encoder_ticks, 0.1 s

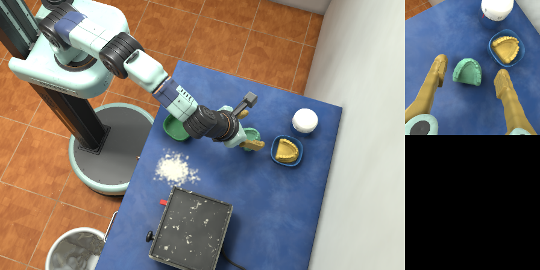R joints 21 60 51 40 56 99, 539 -54 75, 46 40 -80, 66 -75 0, 76. Torso joints 724. Camera 526 -428 978, -10 34 -94, 95 31 1
2284,2730,2634,2502,2688,3170,76,724

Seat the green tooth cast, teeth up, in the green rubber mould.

2287,2750,2647,2517,2664,3142,76,724
